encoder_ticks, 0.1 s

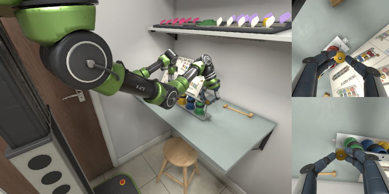R joints -12 46 58 -40 -100 -99, 723 -150 994, 0 2 -100, -22 97 2, 19, tips 0 -19 143, 12 18 145, -12 17 145. L joints -8 39 71 -29 -83 -135, 726 182 995, -2 -1 -100, 76 66 -2, 20, tips 0 19 144, 12 -18 146, -12 -17 145. Torso joints 665. Base. Camera 51 -568 1484, 43 74 -52, 84 -54 -8
1909,2571,2710,1596,910,920,19,0,-19,143,12,18,145,-12,17,145,1957,2489,2861,1722,1101,517,20,0,19,144,12,-18,146,-12,-17,145,665,0,0,2048

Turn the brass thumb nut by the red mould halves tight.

1912,2658,2544,1606,785,1195,19,0,-20,143,12,19,145,-12,18,145,1984,2451,2931,1893,1192,226,21,0,21,144,12,-20,146,-12,-19,145,665,0,0,2048
